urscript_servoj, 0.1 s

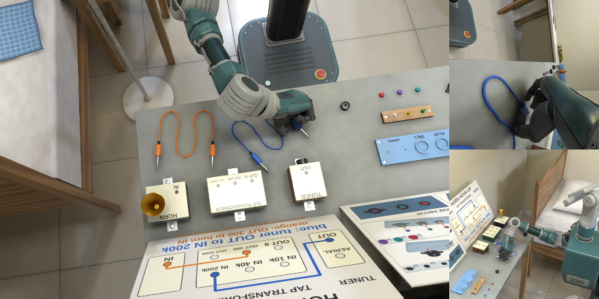R joints 22 34 -12 95 84 -91 -112, 509 -158 2, 45 30 -84, -54 84 1, 16, tips 17 25 106, 17 68 108, 6 44 74, -10 40 66, -22 39 60. Torso joints 625. Camera 784 -353 835, -28 1 -96, 16 99 -3
servoj([0.3785, 0.6013, -0.2116, 1.6542, 1.4666, -1.5817, -1.9594])
rq_move(213)
set_thumb([0.017, 0.025, 0.106])
set_index([0.017, 0.068, 0.108])
set_middle([0.006, 0.044, 0.074])
set_ring([-0.010, 0.040, 0.066])
set_little([-0.022, 0.039, 0.060])
set_torso([0.625])

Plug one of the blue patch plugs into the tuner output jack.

servoj([0.3762, 0.6006, -0.2123, 1.6505, 1.4653, -1.5792, -1.9644])
set_index([0.017, 0.069, 0.108])
set_little([-0.021, 0.039, 0.060])
